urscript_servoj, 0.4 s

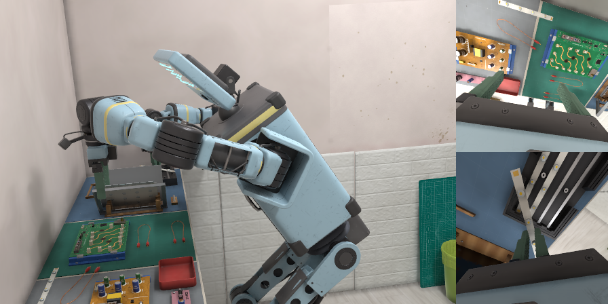R joints 125 93 -86 111 -88 95 64, 393 -519 873, 0 0 -100, -72 -69 0, 13. L joints 151 39 -98 93 -68 99 -126, 526 213 1022, 0 0 -100, 0 -100 0, 110. Torso joints 314. Base. Camera 356 1505 1411, -13 -96 -24, -99 15 -6
servoj([2.1811, 1.6188, -1.4992, 1.9351, -1.5370, 1.6665, 1.1222]) # right
rq_move(226) # right
servoj([2.6321, 0.6882, -1.7069, 1.6256, -1.1892, 1.7232, -2.2005]) # left
rq_move(0) # left
set_torso([0.314])
set_base([0.000, 0.000, 0.0000])

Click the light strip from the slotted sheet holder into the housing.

servoj([2.1892, 1.6610, -1.5314, 1.7694, -1.5664, 1.6545, 1.3324]) # right
rq_move(254) # right
servoj([2.6335, 0.6877, -1.7076, 1.6248, -1.1885, 1.7236, -2.2008]) # left
set_base([0.000, 0.000, 0.0003])
